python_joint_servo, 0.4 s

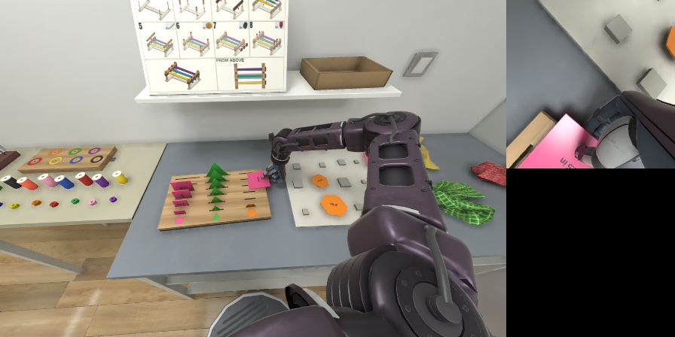R joints 96 61 -122 93 -85 59 -40, 482 -292 29, 24 62 -74, -27 -69 -67, 3, tips 13 27 104, 19 43 104, 5 42 104, -8 34 51, -18 34 46. Torso joints 635. Base. Head -28 47. Camera 121 -40 556, 60 -32 -73, -47 -88 0
arm.servo_j([1.667, 1.071, -2.135, 1.623, -1.482, 1.024, -0.698])
arm.gripper.move(0.003)
arm.move_thumb(0.013, 0.027, 0.104)
arm.move_index(0.019, 0.043, 0.104)
arm.move_middle(0.005, 0.042, 0.104)
arm.move_ring(-0.008, 0.034, 0.051)
arm.move_little(-0.018, 0.034, 0.046)
torso.move(0.635)
base.move(0.000, 0.000, 0.000)
head.move(-0.489, 0.819)

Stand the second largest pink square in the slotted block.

arm.servo_j([1.701, 1.082, -2.125, 1.645, -1.479, 1.066, -0.688])
arm.gripper.move(0.000)
arm.move_thumb(0.014, 0.041, 0.099)
arm.move_index(0.018, 0.037, 0.103)
arm.move_middle(0.004, 0.036, 0.101)
arm.move_ring(-0.008, 0.034, 0.048)
arm.move_little(-0.018, 0.033, 0.044)
head.move(-0.491, 0.819)
